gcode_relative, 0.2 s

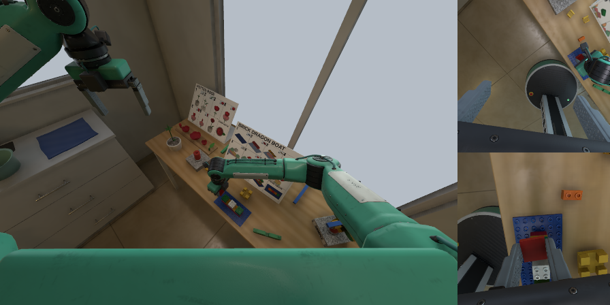R 477 45 104, 0 -1 -100, 80 -59 0, 31. L 490 286 578, 0 0 -100, 0 -100 0, 110. Base. Camera 133 2 827, 64 0 -77, 0 -100 0

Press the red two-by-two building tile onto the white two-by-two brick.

T1 G91 G1 X-23.8 Y-32.9 Z-4.6 A0.2 B-0.3 C-2.9 S21.0
